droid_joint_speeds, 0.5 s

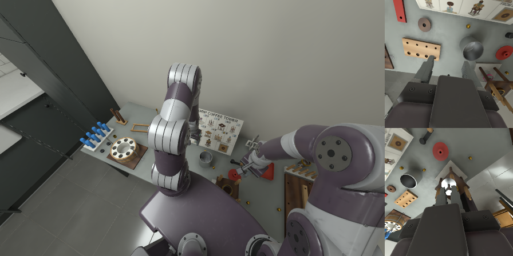R joints -31 25 3 132 0 21 44, 315 -32 324, -1 0 -100, -23 -97 0, 14. L joints 24 19 38 114 -1 9 -8, 318 306 247, 1 1 -100, 26 -97 0, 70. Torso joints 879. Base. Head 39 54. Camera -4 46 965, 45 36 -81, 63 -78 0

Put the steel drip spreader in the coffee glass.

[0.01, 0.00, 0.00, 0.00, 0.01, -0.01, -0.02, 1.00, -0.01, 0.00, 0.00, 0.00, -0.01, 0.00, 0.03, 0.26, 0.000, -0.107, 0.142, -0.458, 0.00, 0.00]
